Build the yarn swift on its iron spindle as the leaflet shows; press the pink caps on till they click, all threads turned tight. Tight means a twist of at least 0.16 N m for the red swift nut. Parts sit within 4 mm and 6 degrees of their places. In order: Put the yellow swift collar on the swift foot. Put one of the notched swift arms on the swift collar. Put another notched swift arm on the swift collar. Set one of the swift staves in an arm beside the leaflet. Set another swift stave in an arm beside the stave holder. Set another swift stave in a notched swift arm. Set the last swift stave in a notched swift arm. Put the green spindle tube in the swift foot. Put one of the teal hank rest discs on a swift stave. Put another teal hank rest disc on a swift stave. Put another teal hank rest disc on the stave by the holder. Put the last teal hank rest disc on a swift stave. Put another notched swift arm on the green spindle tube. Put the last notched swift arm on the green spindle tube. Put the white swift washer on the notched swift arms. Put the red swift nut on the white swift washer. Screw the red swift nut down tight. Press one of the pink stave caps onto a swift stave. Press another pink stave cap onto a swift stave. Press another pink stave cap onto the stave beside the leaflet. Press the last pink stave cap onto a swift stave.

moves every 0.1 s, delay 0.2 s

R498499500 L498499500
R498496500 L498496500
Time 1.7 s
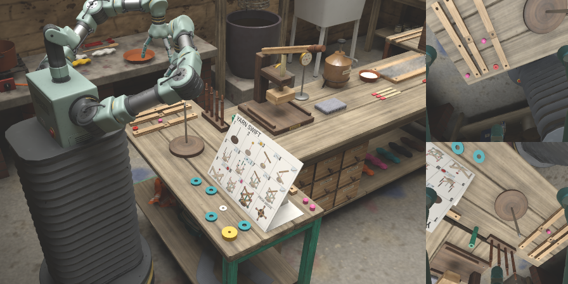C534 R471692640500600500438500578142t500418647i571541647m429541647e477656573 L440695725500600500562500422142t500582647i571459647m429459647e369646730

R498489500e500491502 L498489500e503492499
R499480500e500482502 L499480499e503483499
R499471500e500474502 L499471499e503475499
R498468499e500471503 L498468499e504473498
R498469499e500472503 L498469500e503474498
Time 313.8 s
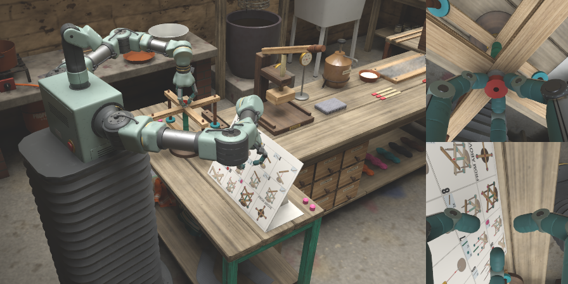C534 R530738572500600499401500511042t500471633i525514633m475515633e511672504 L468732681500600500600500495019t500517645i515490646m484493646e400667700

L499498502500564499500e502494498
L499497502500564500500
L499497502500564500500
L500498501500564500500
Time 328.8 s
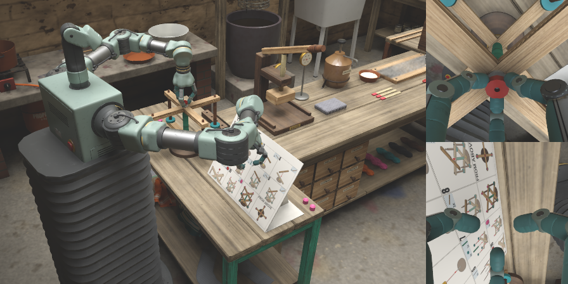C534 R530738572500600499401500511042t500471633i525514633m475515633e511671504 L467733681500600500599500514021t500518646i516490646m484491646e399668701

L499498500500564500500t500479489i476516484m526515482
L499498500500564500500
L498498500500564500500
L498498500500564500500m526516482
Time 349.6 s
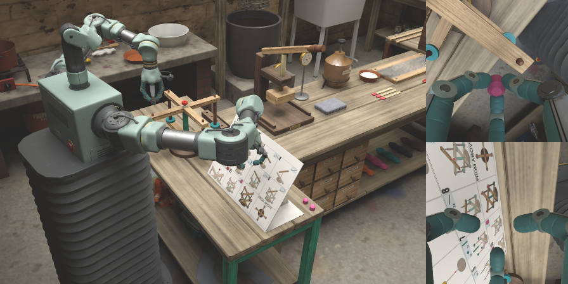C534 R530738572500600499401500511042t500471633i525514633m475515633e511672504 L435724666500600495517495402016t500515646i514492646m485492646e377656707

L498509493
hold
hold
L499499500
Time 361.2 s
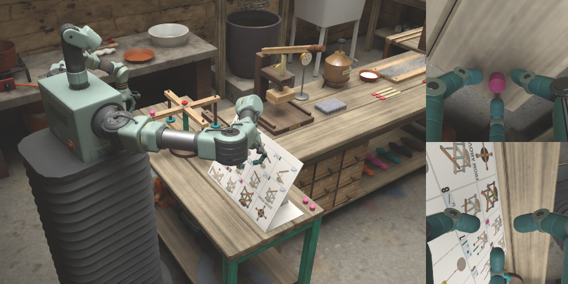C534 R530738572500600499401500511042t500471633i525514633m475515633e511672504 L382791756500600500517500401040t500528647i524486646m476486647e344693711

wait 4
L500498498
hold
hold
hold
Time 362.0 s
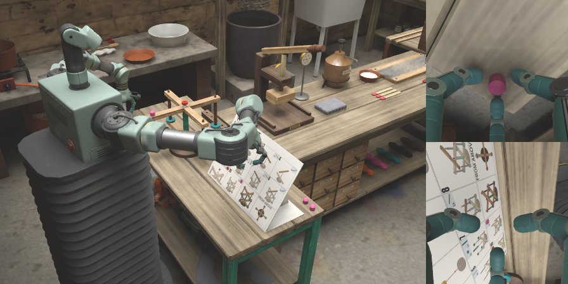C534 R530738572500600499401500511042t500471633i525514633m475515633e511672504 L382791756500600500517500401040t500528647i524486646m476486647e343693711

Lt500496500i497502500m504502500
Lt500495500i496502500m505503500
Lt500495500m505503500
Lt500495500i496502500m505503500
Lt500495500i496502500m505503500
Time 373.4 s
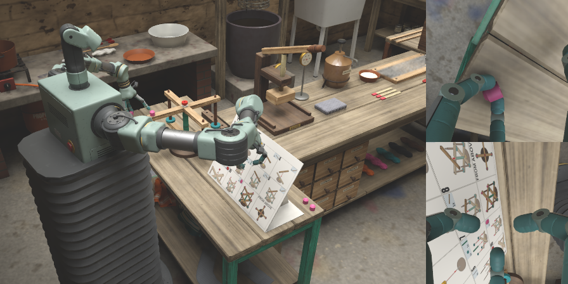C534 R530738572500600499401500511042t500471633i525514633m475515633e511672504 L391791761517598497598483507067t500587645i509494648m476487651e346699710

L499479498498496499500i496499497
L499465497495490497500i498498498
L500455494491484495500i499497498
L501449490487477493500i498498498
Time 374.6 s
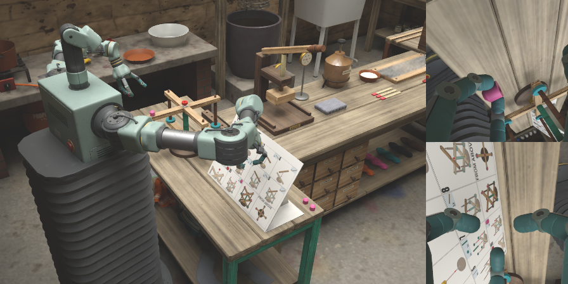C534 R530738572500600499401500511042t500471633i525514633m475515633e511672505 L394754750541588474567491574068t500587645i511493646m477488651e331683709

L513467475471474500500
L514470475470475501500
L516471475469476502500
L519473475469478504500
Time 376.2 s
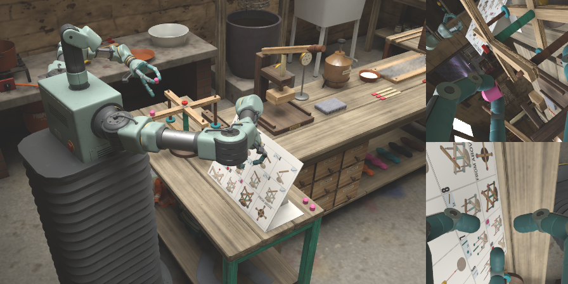C534 R530738572500600499401500511042t500471633i525514633m475515633e511672505 L434726716571529436477596517068t500587645i510493646m477488651e342688711

L514514498492499502500
L505509499
hold
L499499499500499500500
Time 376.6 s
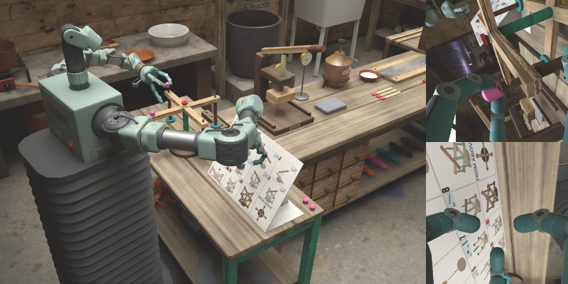C534 R530738572500600499401500511042t500471633i525514633m475515633e511672504 L443732715572521434472596500068t500587645i510493646m477488651e350693711

hold
hold
hold
L499500500502500496500
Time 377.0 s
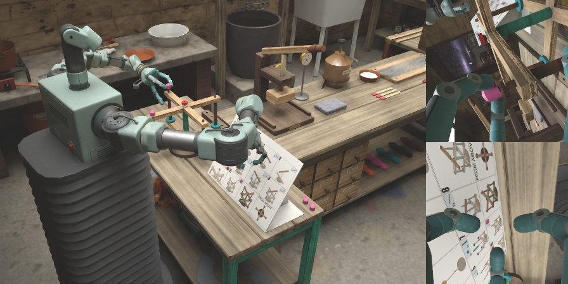C534 R530738572500600499401500511042t500471633i525514633m475515633e511672504 L443732715572521434472596499068t500587645i510493646m477488651e350693711

L499501500504500491500
L499503500505500488500
L499502500505500488500
L499501500504500492500
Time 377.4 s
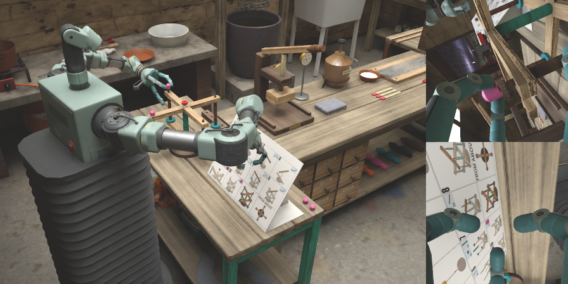C534 R530738572500600499401500511042t500471633i525514633m475515633e511672504 L443733715574517435480598503068t500587645i510493646m477488651e350696711

hold
hold
hold
L500499499
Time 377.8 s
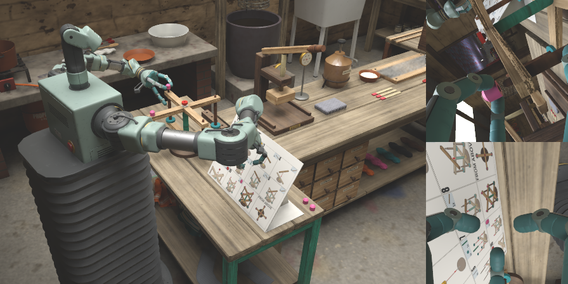C534 R530738572500600499401500511042t500471633i525514633m475515633e511672504 L443733716575514435487599506068t500587645i510493646m477488651e350697711

L500500499499500500500
hold
L499500498
L499501498
L499502498
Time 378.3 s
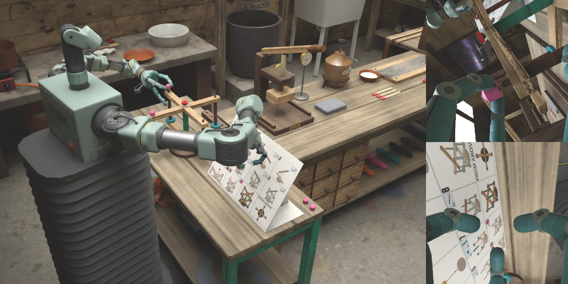C534 R530738572500600499401500511042t500471633i525514633m475515633e511672504 L444734716575514435487599505068t500587645i510493646m477488651e350698710

L499502499
L500502499
L499503499
L499503499
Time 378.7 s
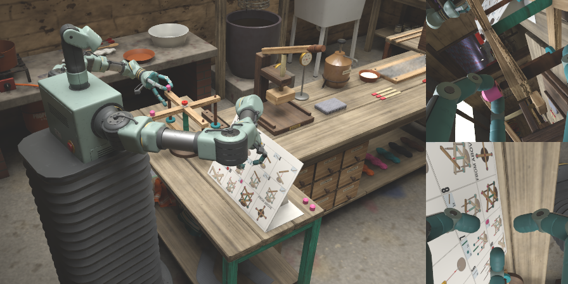C534 R530738572500600499401500511042t500471633i525514633m475515633e511672504 L444735716575514435487599505068t500587645i510493646m477488651e351698710

L499503499
L499502499
L499502499
L499501499
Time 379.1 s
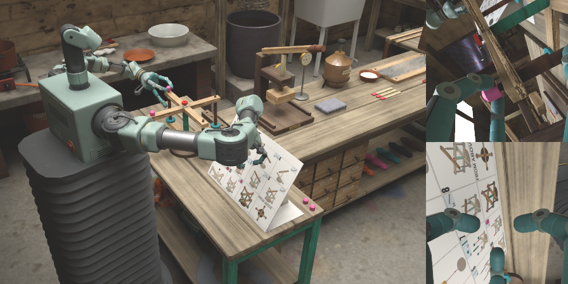C534 R530738572500600499401500511042t500471633i525514633m475515633e511672504 L444736716575514435487599505068t500587645i510493646m477488651e351699710

hold
hold
L499499499
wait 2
Li505497499m493496500
Lm494497499
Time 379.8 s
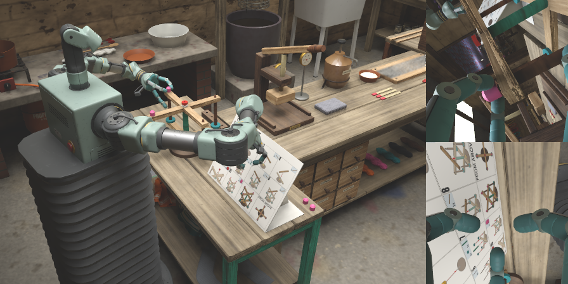C534 R530738572500600499401500511042t500471633i525514633m475515633e511672504 L443737716575514435487599505068t500587645i510493646m477488651e351700710

Lm494497499
Li506497500m496497498
Li507497501m496496498
Lm496496498
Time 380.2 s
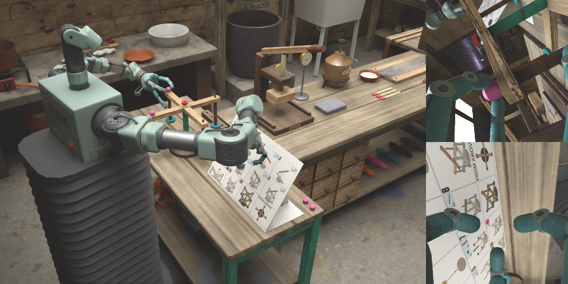C534 R530738572500600499401500511042t500471633i525514633m475515633e511672504 L443737716575514435487599505076t500587645i515490645m472485650e351700710

Li503499501m496497498
hold
hold
hold
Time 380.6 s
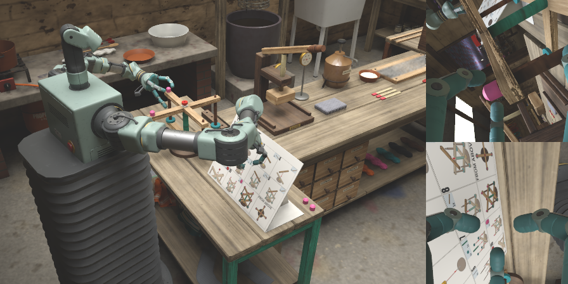C534 R530738572500600499401500511042t500471633i525514633m475515633e511672504 L443737716575514435487599505084t500587645i521488646m467481647e351700710

L492492505
L485485511501500500500
L477475518504500504500
L475467520508500510500
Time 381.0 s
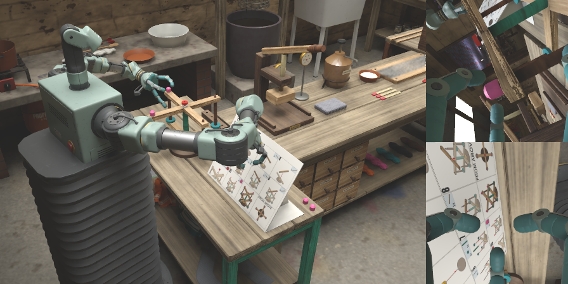C534 R530738572500600499401500511042t500471633i525514633m475515633e511672504 L442735717575514435487599506084t500587645i521488646m466481647e350699710

L477459518514500517500
L482454513518500522500
L490453507521500526500e492443500
L497454501523500528500e501441498
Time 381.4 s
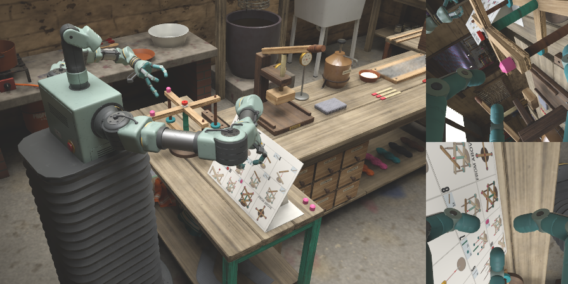C534 R530738572500600499401500511042t500471633i525514633m475515633e511672504 L434723724571535439470593519085t500587645i521488646m466481647e343685711

L506457495524499529500
L514463489525499530500
L521472484525498530500
L526482480525498530500
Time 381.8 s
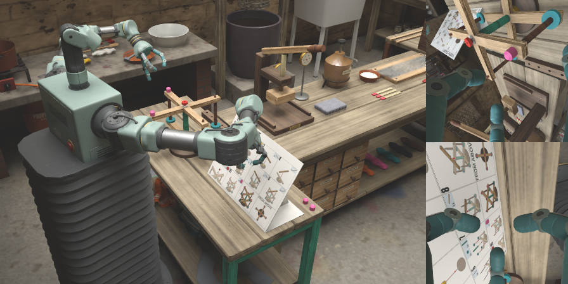C534 R530738572500600499401500511042t500471633i525514633m475515633e511672504 L434710724552572454441569542085t500587645i521488646m466481647e345665710

L527496478525498529500
L526507479524499528500
L521518483522499525500
L515524487518499521500
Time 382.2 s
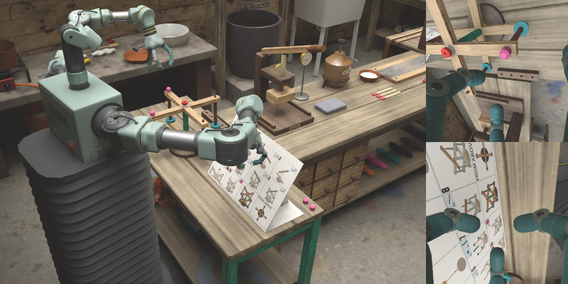C534 R530738572500600499401500511042t500471633i525514633m475515633e511672504 L443708718522596481423529556085t500587645i521488646m466481647e362649707

L507526492513499515500
L502524496508499509500
L499516499
L498507500501500501500
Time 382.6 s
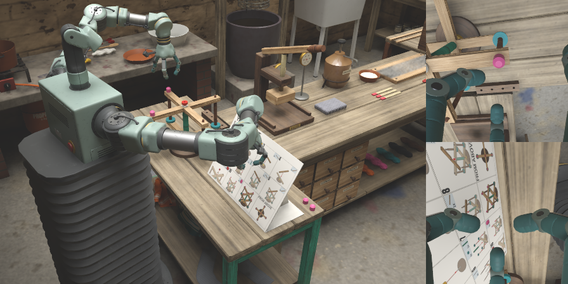C534 R530738572500600499401500511042t500471633i525514633m475515633e511672504 L447717715501600499419502558085t500587645i521488646m466481647e376645703

hold
hold
L499499499
Lt500492502i497502500m504502500
L499501499t500482502i496502500m511506500
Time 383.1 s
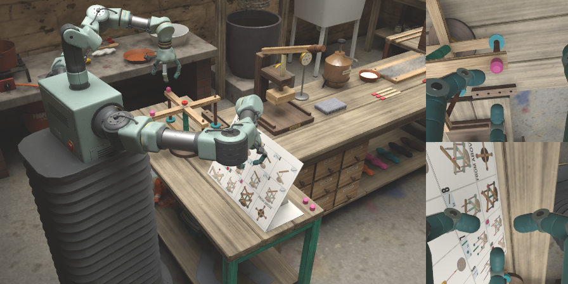C534 R530738572500600499401500511042t500471633i525514633m475515633e511672504 L446719715500600500419500558085t500587645i521488646m466481647e377646703

L499504499t500481501m511506500
L499506499t500480499m511507499
L499506500t500480499m506503499
L499506500t500482500m505503500
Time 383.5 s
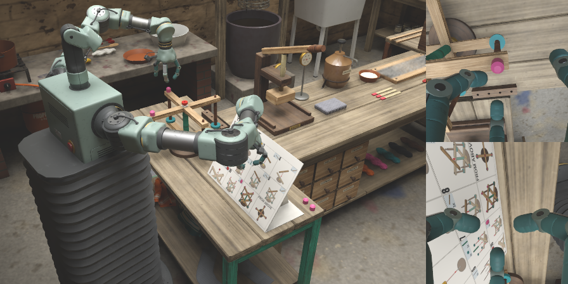C534 R530738572500600499401500511042t500471633i525514633m475515633e511672504 L447720715500600500419500558062t500568647i518490646m476486647e378646703

L499506500t500486500
L498506500t500488500
L498506500t500488500
L498507499t500488500
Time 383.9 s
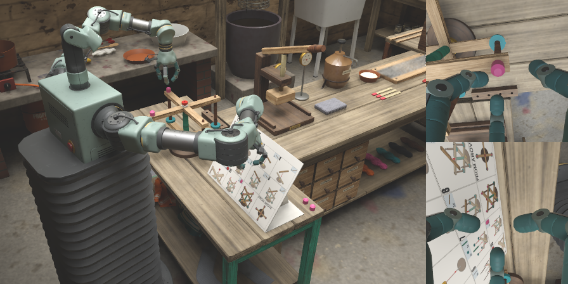C534 R530738572500600499401500511042t500471633i525514633m475515633e511672504 L447723715500600500419500558043t500546647i517490646m482489647e378648704

L499507499t500488500m501500500
L499507499t500488500
L499506500t500488500
Lt500498499i496502499m504503498
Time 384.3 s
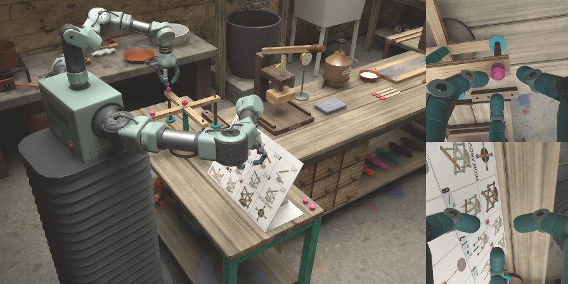C534 R530738572500600499401500511042t500471633i525514633m475515633e511672504 L447725715500600500419500558032t500531647i517490646m482490647e378649704

Lt500495497i490506495m511506495
Lt500498499i499501499m501501499
Lt500492498i495503497m505503497
Lt500488496i490506494m510506494
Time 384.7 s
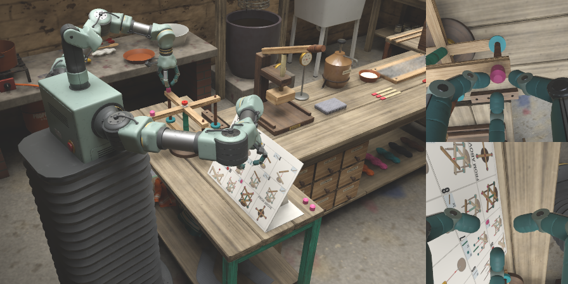C534 R530738572500600499401500511042t500471633i525514633m475515633e511672504 L447727715500600500419500558017t500522645i512493644m489493644e378650704

Lt500486494i485509491m515509491
Lt500504503i509495504m491495504
L498499500i511492506
hold
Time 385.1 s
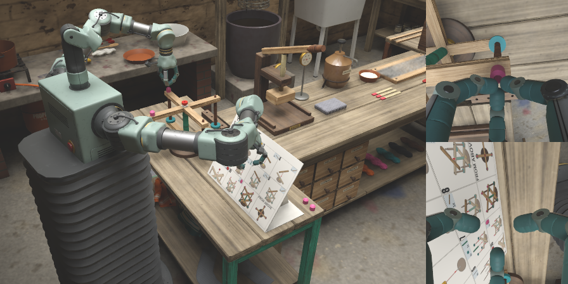C534 R530738572500600499401500511042t500471633i525514633m475515633e511672504 L447727715500600500419500558000t500511641i506498640m494498641e378650704

Lm495497502
hold
L498499500
hold
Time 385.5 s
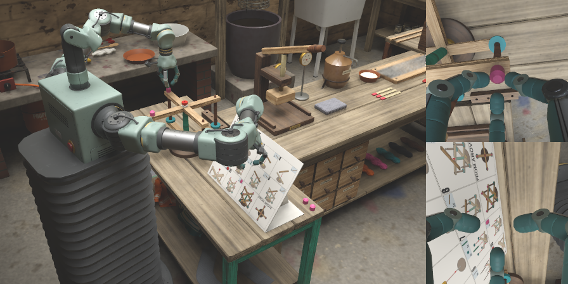C534 R530738572500600499401500511042t500471633i525514633m475515633e511672504 L447727715500600500419500558023t500520646i517490646m483490646e378650704

hold
Lt500496500i497502500m504502500
L498500500
Lt500496500i496502500
Lt500496500i496502500m504502500
L499500500t500496500i496502500m504502500
Lt500496500i496502500
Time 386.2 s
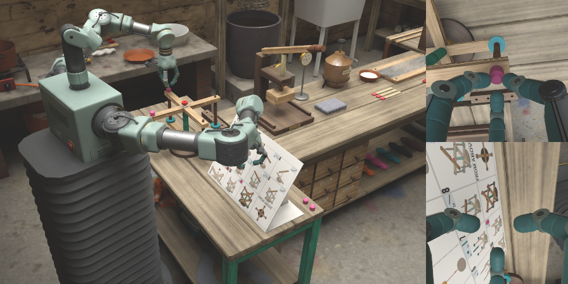C534 R530738572500600499401500511042t500471633i525514633m475515633e511672504 L446727715500600500419500558015t500515646i514492646m487492646e378650704

L499500499t500496500i496503500m504502500
Lt500496500i496503500m504502500
L498500499t500496500i496503500m504502500
Lt500496500i496502500m504503500
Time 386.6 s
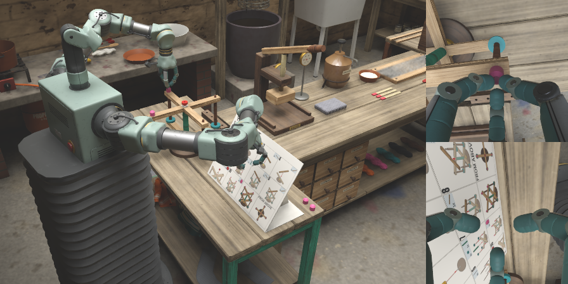C534 R530738572500600499401500511042t500471633i525514633m475515633e511672504 L447728715500600500419500558005t500510646i509495647m491495646e378650704

L498501500m503502500
L499502500t500496498i494503497m505503497
L499503500t500495498i494504497m506504497
L499504500
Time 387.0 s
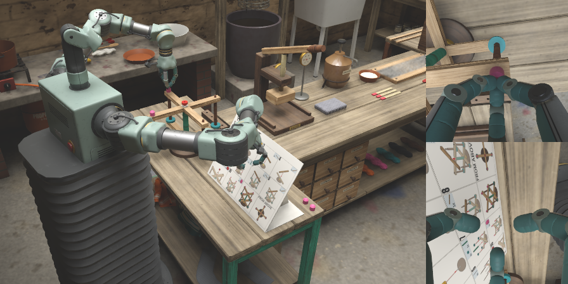C534 R530738572500600499401500511042t500471633i525514633m475515633e511672504 L446728715500600500419500558000t500508647i507496648m493496648e378651705

L498505499
L498506499i494503497
L498506499t500493497i491505495m508505495
L498506500
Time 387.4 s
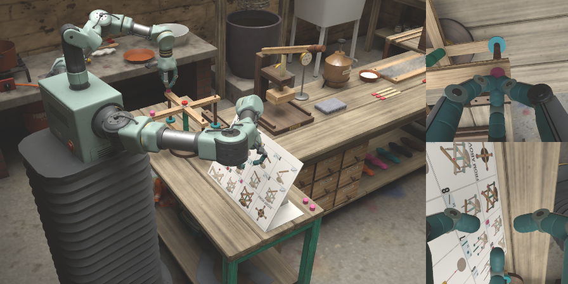C534 R530738572500600499401500511042t500471633i525514633m475515633e511672504 L446730715501600500419500558000t500507647i507496647m493496647e378652705

L498507500
L498507500t500494496
L498509500
L498511501
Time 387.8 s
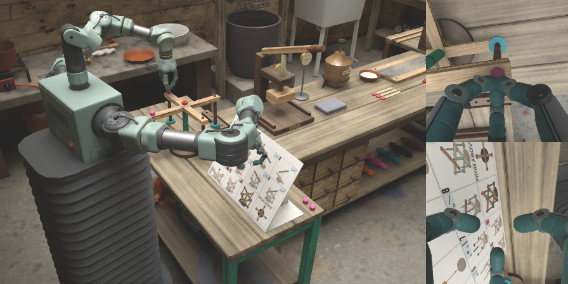C534 R530738572500600499401500511042t500471633i525514633m475515633e511672504 L447731715501600500419501558000t500507647i507496647m493496647e378652705

L498513501
L497514501
L499500501500500500500
L498500501499500501500
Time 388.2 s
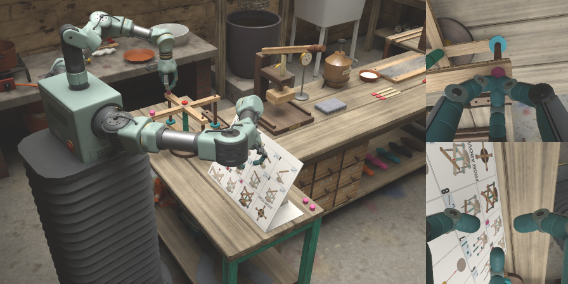C534 R530738571500600499401500511042t500471633i525514633m475515633e512672505 L447732715501600500419501558000t500508647i507497647m493497647e379653705

L498500501
hold
hold
hold
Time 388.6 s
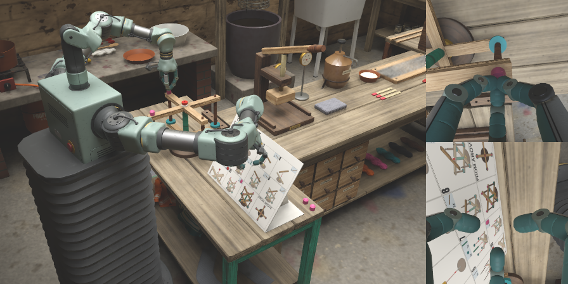C534 R530738572499600499401500511042t500471633i525514633m475515633e511672505 L447731715501600500419501558000t500508647i507497647m493497647e379653705

hold
hold
L497499501
L497496501501500501500
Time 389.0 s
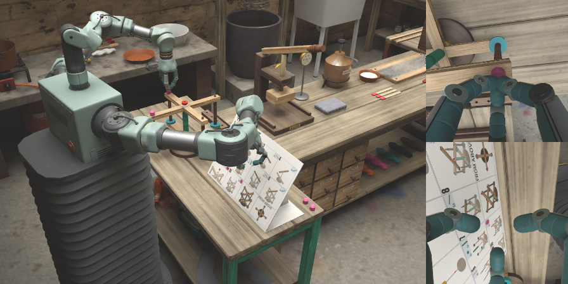C534 R530738572500600499401500511042t500471633i525514633m475515633e511672504 L447731715501600500419501558000t500508647i507497647m493497647e379653705

L496494501
L497492500
L497491500
L497491500
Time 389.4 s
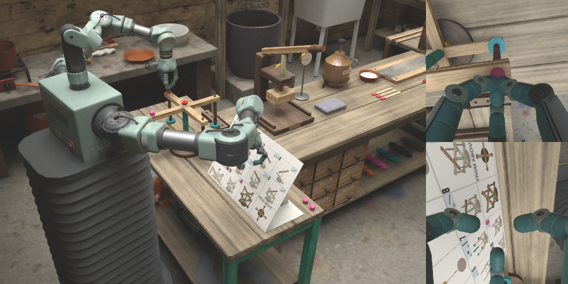C534 R530738572500600499401500511042t500471633i525514633m475515633e511672504 L446730715500600500419500558000t500507647i506496647m494496647e379652705

L497493500
L498496500t500493497i491505495m509505495
Lt500492496i490506494m510506494
Lt500496498i495503497m505503497
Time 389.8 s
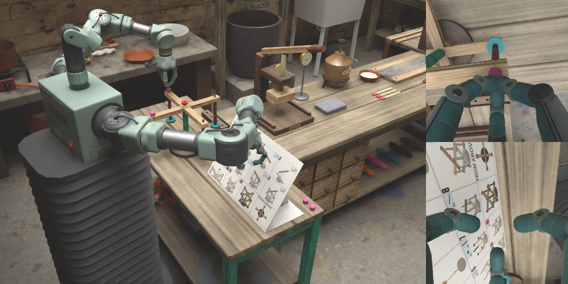C534 R530738572500600499401500511042t500471633i525514633m475515633e511672504 L446728715500600501419499558000t500507647i506496647m494496647e378650705

hold
R499497500 L499497499
R498490500500502500500 L499487499t500507501i505497500m495497500
R498481500500505500500 L500474499t500523502i523487502m477487502
R498470500500510500500 L504463498t500539500i531482500m468481500
R499462499500513500500 L509457495i531482499m469482499
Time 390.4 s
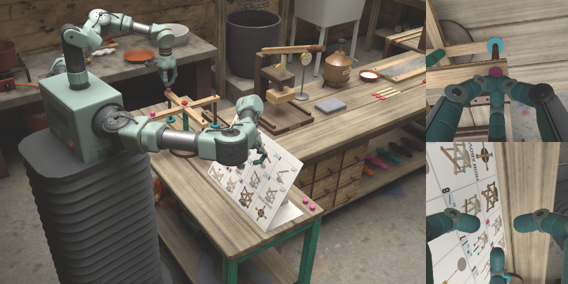C534 R530736572499600499401500512042t500471633i525514633m475515633e511671504 L446726715500600501419499558005t500511647i509495647m491495647e378648704

R499459499500515500500 L518457492t500520498m481489498
R499460500500514500500 L526460489
R499467500500511500500 L531465487
R499475500500508500500 L532470487
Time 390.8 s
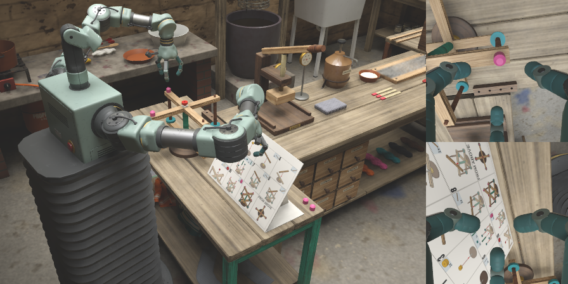C534 R530724572499600499404500527042t500471633i525514633m475515633e511666504 L450711714500600501419500558080t500548647i541476647m459476647e383642699

R499485500 L527476488
R498492500 L521481490
L512488494
hold
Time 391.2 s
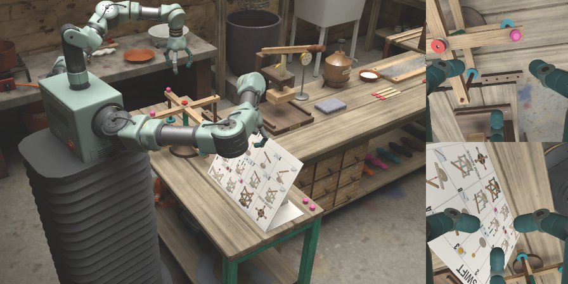C534 R530716572499600500407499536042t500471633i525514633m475515633e510664505 L462702709499600500419499558084t500550647i543475647m457475646e393638693

R498498500
hold
hold
L498499500
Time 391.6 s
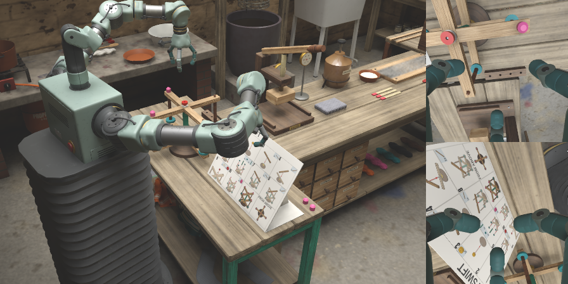C534 R530716572499600500407499536042t500471633i525514633m475515633e510664505 L464700708500600501419499558084t500550647i543475647m457475646e395638692

hold
B499498501
B496493504
B492485508
B488477512
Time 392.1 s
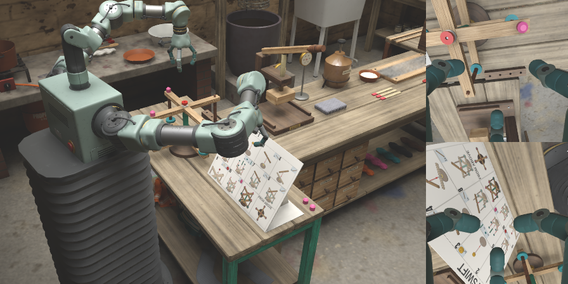C534 R530716572499600499407500536042t500471633i525514633m475515633e511664504 L464700708500600500419500558084t500550647i543475647m457475646e394638691

B485470515
B481463518
B478456522
B475450525
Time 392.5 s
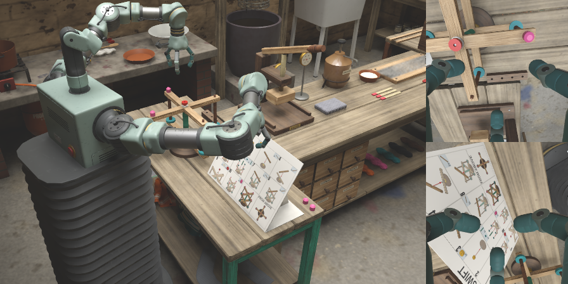C534 R533716566499600499405500532042t500471633i525514633m475515633e517664495 L461700700500600500416500555084t500550647i543475647m457475646e392637678

B473446527
B472443529
B471440531
B469438532
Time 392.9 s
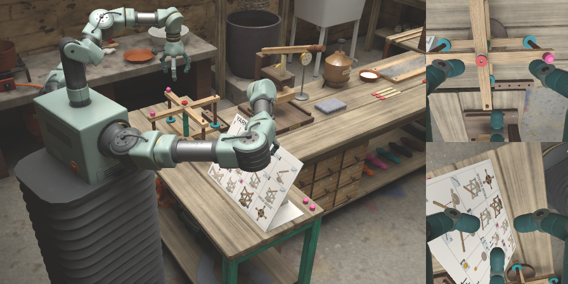C534 R540716553499600499403500525042t500471633i525514633m475515633e530664482 L458700681500600500412500548084t500550647i543475647m457475646e391638653

B469437532
B469438531
B470439530
B471441530
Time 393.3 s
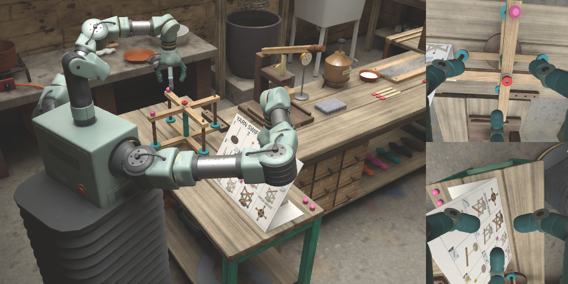C534 R549716539499600499401500515042t500471633i525514633m475515633e546664468 L455700658500600501408499539084t500550647i543475647m457475646e391638624

B473445528
B475449526
B477454523
B480460520
